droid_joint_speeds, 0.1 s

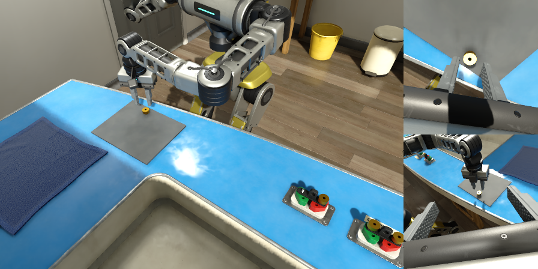R joints 8 57 58 138 -51 92 -3, 250 -246 323, 46 77 -44, 86 -50 2, 110. L joints 81 10 -83 95 -98 96 119, 395 -28 64, 0 0 -100, 58 -81 0, 35. Torso joints 395. Base. Camera 784 671 688, -48 -51 -72, -71 70 -3

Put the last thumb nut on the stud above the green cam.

[0.00, 0.00, 0.00, 0.00, 0.00, 0.00, 0.00, 0.00, -0.10, 0.03, -0.09, 0.00, -0.10, -0.10, -0.02, 0.68, 0.000, 0.000, 0.000, 0.00]
